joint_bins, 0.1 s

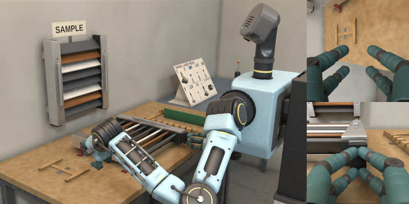R joints 19 61 -86 117 108 75 31, 430 -224 47, 100 1 0, 1 -100 0, 0, tips 18 -6 132, 19 7 132, -19 8 131, -19 -7 132. L joints -17 48 38 119 82 -76 -5, 458 385 190, 64 -40 -65, -71 -1 -70, 26, tips 19 21 131, 19 -21 131, -19 -21 131, -19 21 131. Torso joints 701. Base. Camera -289 1127 694, 54 -79 -29, -82 -57 1

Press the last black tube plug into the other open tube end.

130 127 128 126 129 127 128 0 128 129 127 128 126 127 128 125 127 128 130 127 128 128 128 128 128 128 128 59 128 128 128 128 128 128 128 128 128 128 128 128 128 128 128 128
